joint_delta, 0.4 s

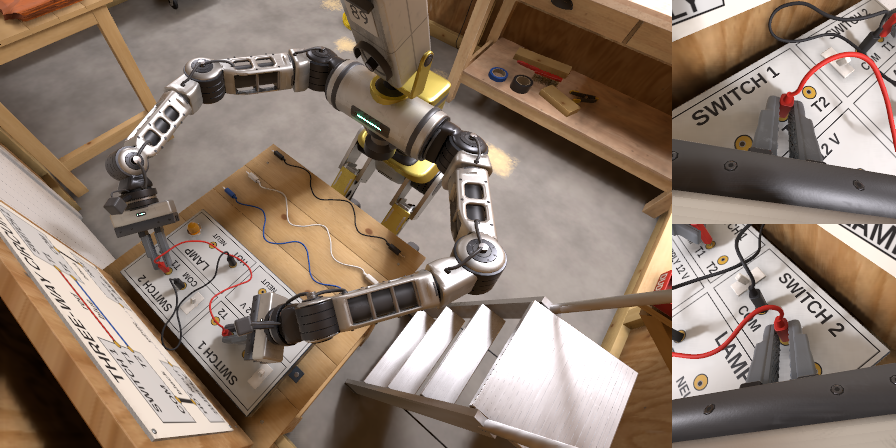R joints 98 30 -97 56 -46 52 -49, 660 -105 68, 38 69 -61, 88 -47 1, 11. L joints 102 36 -102 69 -58 40 -27, 658 115 67, 51 -60 -61, -76 -65 0, 11. Torso joints 237. Base. Camera 649 340 737, -40 -31 -86, -66 75 4

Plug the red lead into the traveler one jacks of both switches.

R477494502491500491485489 L476496502492501490485489 B500500500
